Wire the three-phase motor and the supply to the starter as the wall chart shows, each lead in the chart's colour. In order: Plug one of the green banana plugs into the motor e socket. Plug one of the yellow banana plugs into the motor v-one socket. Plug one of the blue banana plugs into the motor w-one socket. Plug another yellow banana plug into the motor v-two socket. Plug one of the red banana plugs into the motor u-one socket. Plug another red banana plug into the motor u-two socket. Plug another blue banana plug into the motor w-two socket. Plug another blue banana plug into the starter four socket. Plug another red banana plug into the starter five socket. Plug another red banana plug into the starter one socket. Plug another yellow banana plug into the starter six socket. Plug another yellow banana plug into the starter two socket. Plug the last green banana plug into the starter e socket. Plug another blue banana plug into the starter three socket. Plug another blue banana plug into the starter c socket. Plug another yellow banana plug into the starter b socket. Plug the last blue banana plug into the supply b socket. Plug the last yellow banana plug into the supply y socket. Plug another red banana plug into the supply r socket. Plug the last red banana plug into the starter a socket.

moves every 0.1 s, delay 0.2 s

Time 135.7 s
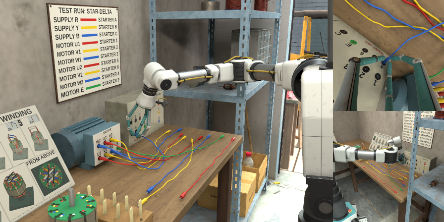C516 R465619581468593517466505406018t500481698i513508699m491509698e579551585

R542469501493518499500i502500500
R547471506491525498500i501500500m499500500e531486510
R549478509490530496500i501500500m499500500
R549483512490532496500
R548487513490534496500
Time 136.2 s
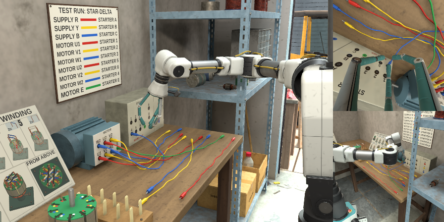C516 R481607582473595516446499416026t500481700i517510699m484510699e589547590

R547491515491534495500t500499500
R546493515492535495500
R545496515493535495500
R545499516494535495500
R545501517494536495500e525497502
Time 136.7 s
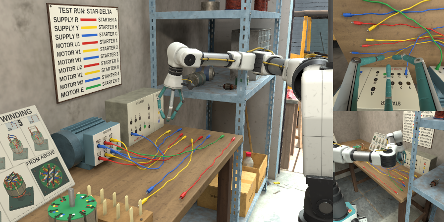C516 R502603589486598513412494453027t500480700i517510699m483510699e602544592

R544505516495536495500
R544508516497536495500
R542513515498534495500
R539518515499532496500
R533523513499526497500
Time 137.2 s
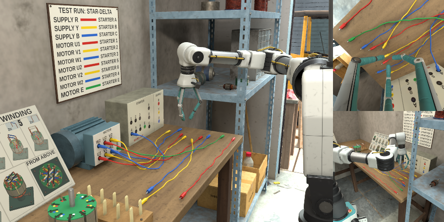C516 R522606597499600510400498505027t500480700i517510699m483510699e613543594

R526526509500519499500
R518527506500511500500
R512527503
R506520501500502500500
R503511499
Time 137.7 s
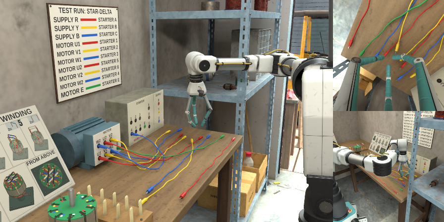C516 R534616602504600508407501536027t500480700i517510699m483510699e623546593

hold
hold
hold
R501508500501501500500t500504500i497499500m502498500
R501517500501502500500t500503499i497498499m503498499
R502525500t500509497i489494496m511494496
